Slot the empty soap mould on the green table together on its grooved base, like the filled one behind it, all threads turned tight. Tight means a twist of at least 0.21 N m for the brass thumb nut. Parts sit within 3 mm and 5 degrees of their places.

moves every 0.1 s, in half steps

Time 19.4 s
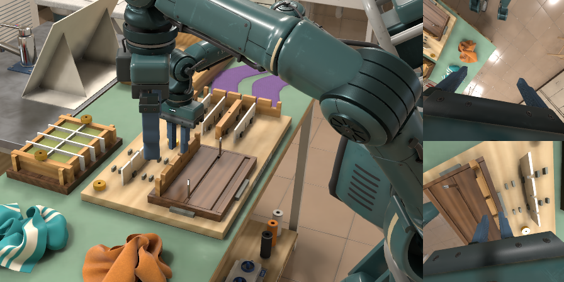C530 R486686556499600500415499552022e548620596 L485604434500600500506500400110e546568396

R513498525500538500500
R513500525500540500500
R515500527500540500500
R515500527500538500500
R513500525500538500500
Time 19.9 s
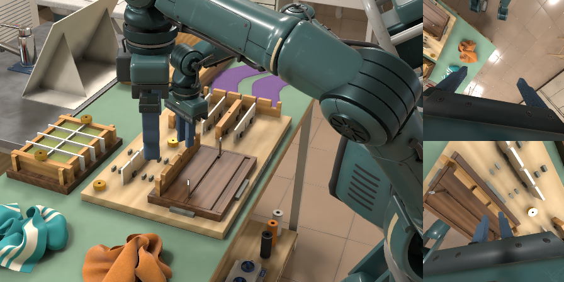C530 R490686563499600500439499579022e555622599 L485604434500600500506500400110e546568396

R513500525500538500500
R513500525500538500500
R515500527500538500500
R515500527502538499500
R515500527502538499500
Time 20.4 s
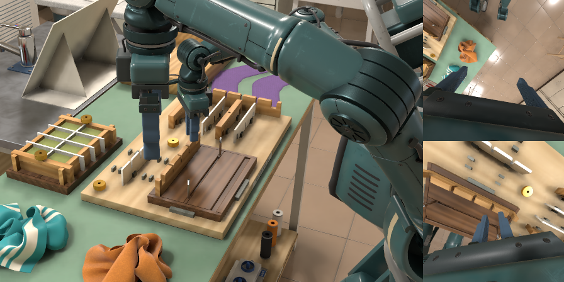C530 R493686570500600500471499596022e561625602 L485604434500600500506500400110e546568396

R513502525500538500500
R513502525500538500500
R515500527500540500500
R513498528500540500500
R513500525500538500500
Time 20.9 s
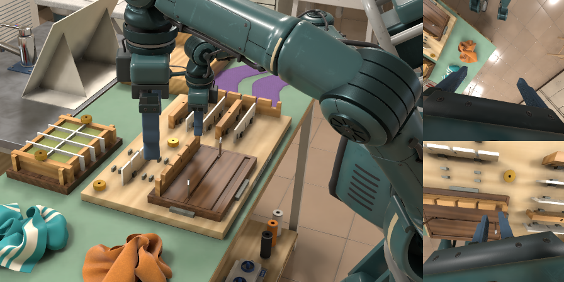C530 R497686578499600500507500600022e567627603 L485604434500600500506500400110e546568396

R513500525500538500500
R515500527500538500500
R515500527500538500500
R513500525500538500500
R513500525500538500500
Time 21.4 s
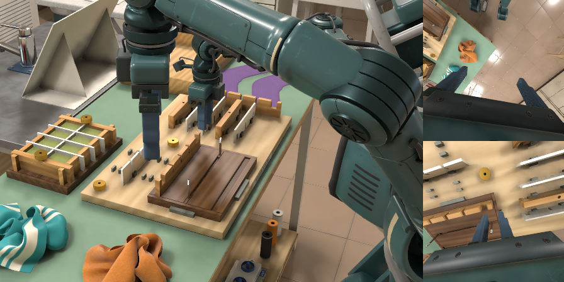C530 R501686585499600500542500591022e573630604 L485604434500600500506500400110e546568396

R515500527500538500500
R515502527500540500500
R513500525502538499500
R513500525502538499500
R515500527500538500500e517514499
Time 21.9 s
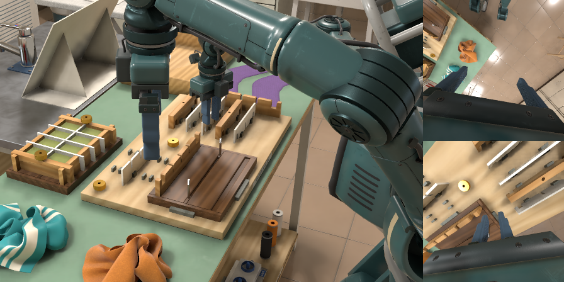C530 R505686592500600500571500570022e578632605 L485604434500600500506500400110e546568396

R515500527500538500500e519518497
R513500525500538500500
R513500525500538500500
R515502527500538500500
R513500525500538500500
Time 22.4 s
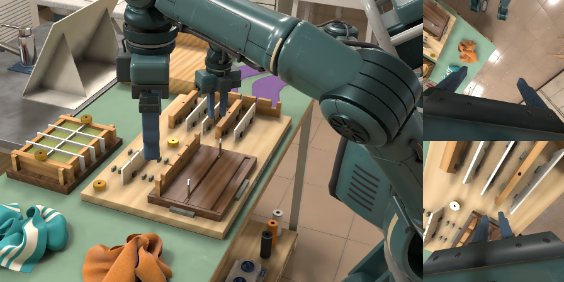C530 R509686599499600500592500540022e583635605 L485604434500600500506500400110e546568396

R513500525500538500500
R515500527500538500500
R515500527500540500500
R515500527500540500500
R513500525502538499500e512510498
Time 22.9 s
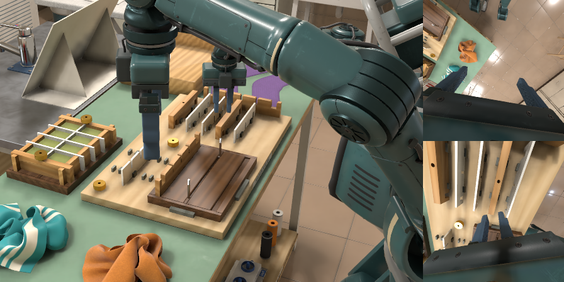C530 R513686606500600500600500505022e587637604 L485604434500600500506500400110e546568396

R513500525502538499500e509512498
R513500525500538500500e512510498
R515500527500538500500e512508498
R515500527500538500500
R512498527500538500500
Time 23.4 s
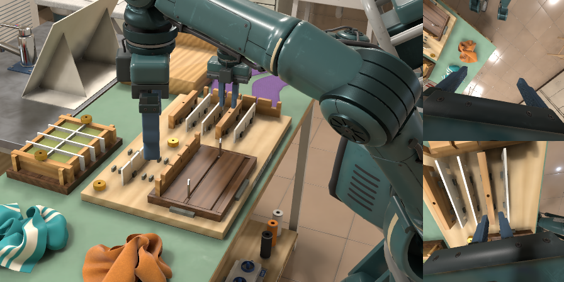C530 R516686613500600500595500469022e590639604 L485604434500600500506500400110e546568396

R515500527500538500500
R515500527500538500500
R513500525500538500500
R513500525500538500500e506510498
R515500527502538499500
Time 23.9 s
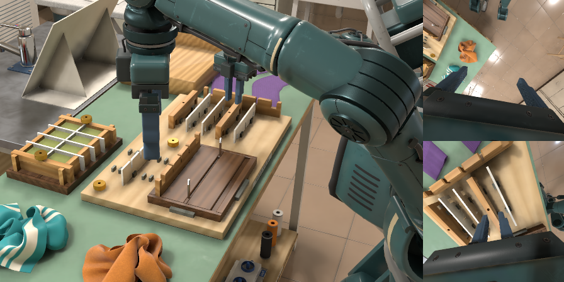C530 R520686620500600500578500438022e593640603 L485604434500600500506500400110e546568396

R515500527500538500500
R515500527500540500500
R513500525500540500500
R513500525502538499500
R513500525500538500500
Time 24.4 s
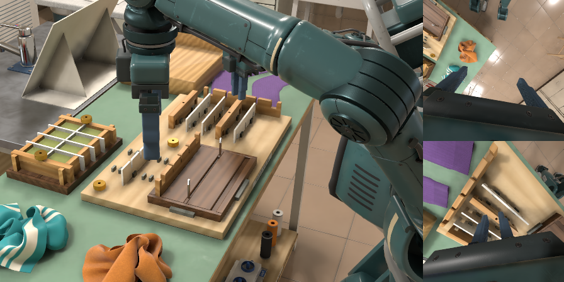C530 R524686627500600500551500414022e594641603 L485604434500600500506500400110e546568396

R515500527500538500500e503512497
R515500527500538500500e503510497
R515500527500538500500e504502499
R513500525502538499500e500502500
R513500525502538499500
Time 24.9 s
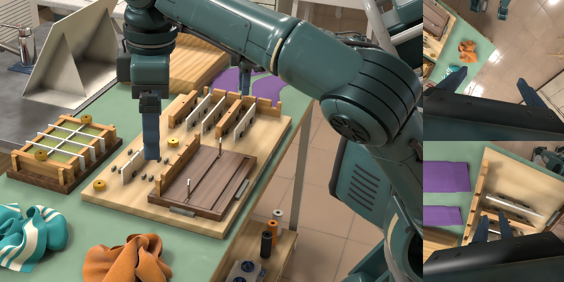C530 R528686634500600500517500401022e595643603 L485604434500600500506500400110e546568396

R513500525500540500500
R515500527501540502500
R515500527501538502500
R513500525500538500500
R513500525500538500500
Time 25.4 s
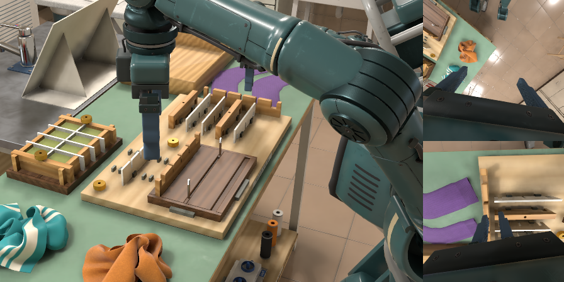C530 R532686641500600500480500402022e595642603 L485604434500600500506500400110e546568396

R512504524500534500500
R510514518500526500500e497506500
R506522510502516499500e499510498
R502524506502508499500
R501516502500502500500
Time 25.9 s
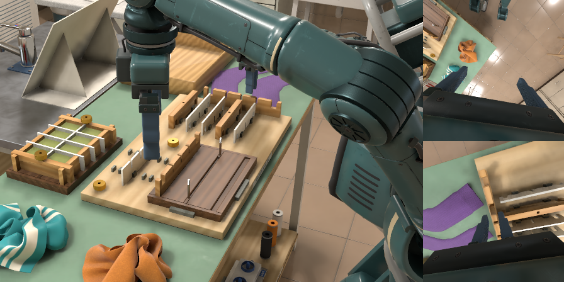C530 R533690645500600500463500407022e595643603 L485604434500600500506500400110e546568396

R500508500
hold
hold
hold
R500504500
R500508500
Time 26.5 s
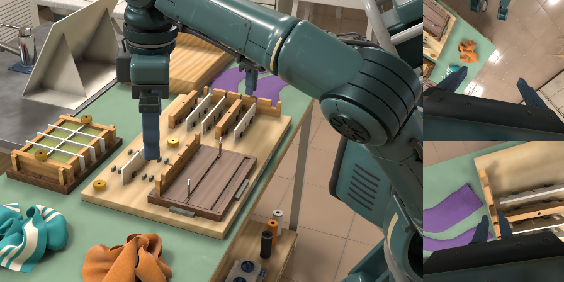C530 R533692645500600500464500407022e595643603 L485604434500600500506500400110e546568396

hold
hold
hold
R502514499
R502528499
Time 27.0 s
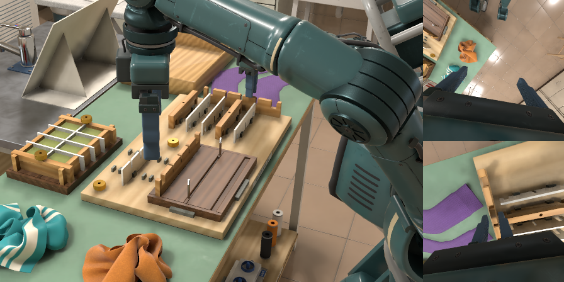C530 R534694644500600500464500407022e595644603 L485604434500600500506500400110e546568396

R502536499
R500532500
R500520500
hold
hold
